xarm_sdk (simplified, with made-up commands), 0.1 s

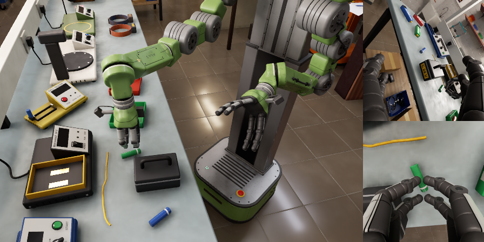R 678 -44 51, 2 6 -100, -66 -75 -6, 2, tips 18 -11 146, 18 7 146, -18 8 146, -18 -9 146. L 464 202 134, 95 13 -27, 30 -57 76, 126, tips 18 74 147, 18 -74 147, -18 -74 147, -18 74 147. Camera 972 482 664, -52 -53 -67, -72 70 1
right.set_servo_cartesian([677.7, -43.9, 51.5, -176.4, 1.3, -41.2])
right.set_gripper_position(16)
right.move_thumb(18.4, -11.1, 145.6)
right.move_index(18.4, 7.2, 145.8)
right.move_middle(-18.4, 8.4, 145.7)
right.move_ring(-18.4, -9.0, 145.5)
left.set_servo_cartesian([463.7, 201.7, 134.2, 109.8, -35.8, 85.9])
left.set_gripper_position(850)
left.move_thumb(18.4, 74.0, 146.6)
left.move_index(18.4, -74.1, 146.5)
left.move_middle(-18.4, -74.1, 146.5)
left.move_ring(-18.4, 74.1, 146.5)

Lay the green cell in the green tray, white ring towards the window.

right.set_servo_cartesian([681.0, -42.9, 47.6, -177.5, 1.0, -35.2])
right.set_gripper_position(237)
right.move_thumb(18.4, -25.5, 147.0)
right.move_index(18.4, 26.2, 146.8)
right.move_middle(-18.4, 25.3, 147.2)
right.move_ring(-18.4, -26.0, 147.0)
left.set_servo_cartesian([463.7, 201.8, 134.1, 109.8, -35.8, 85.9])
